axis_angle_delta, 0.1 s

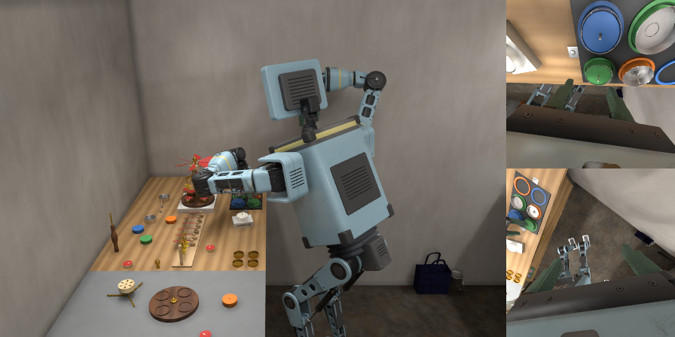R 342 -265 1187, 0 0 -100, 0 -100 0, 110. L 415 77 878, -31 -17 -93, 49 -87 -1, 62. Base. Camera -978 1348 1779, 68 -63 -38, -69 -73 -3

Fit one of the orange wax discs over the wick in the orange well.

right position: 0.0 0.1 0.0
left position: -0.8 4.1 2.3; rotation: -0.50 0.86 0.09 0.3; gripper: 6.4
base: 0.0 0.0 0.0
